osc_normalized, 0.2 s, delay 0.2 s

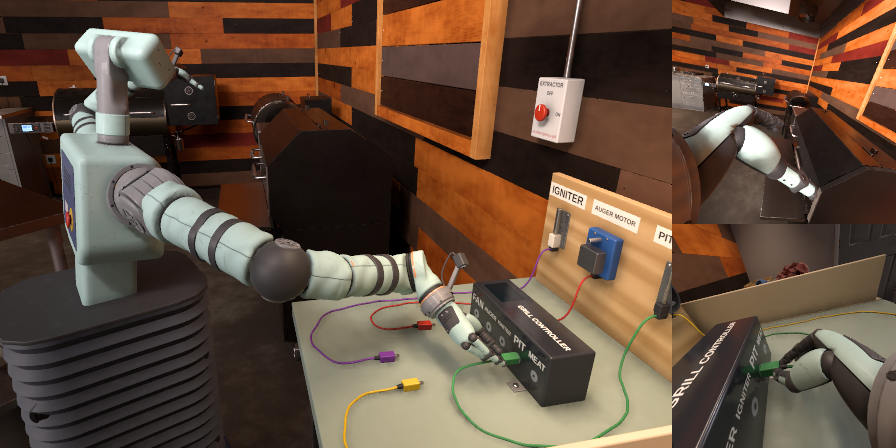R 482 -689 45, 61 -56 -56, -70 -71 -6, 0, tips 14 38 101, 12 59 107, 5 38 53. L 385 457 434, 86 6 -50, -4 -98 -18, 81, tips 13 10 103, 18 -89 104, 3 -89 105. Base. Camera -113 -1074 527, 53 77 -35, 83 -56 -1

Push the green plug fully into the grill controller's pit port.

[-0.058, -0.013, -0.001, 0.000, 0.000, 0.000, 1.00, 0.000, 0.000, 0.000, 0.000, 0.000, 0.000, 0.000, 0.000, 0.000, 0.010, 0.001, -0.004, 0.000, 0.000, 0.000, -1.00, 0.000, 0.000, 0.000, 0.000, 0.000, 0.000, 0.000, 0.000, 0.000, 0.000, 0.000, 0.002]
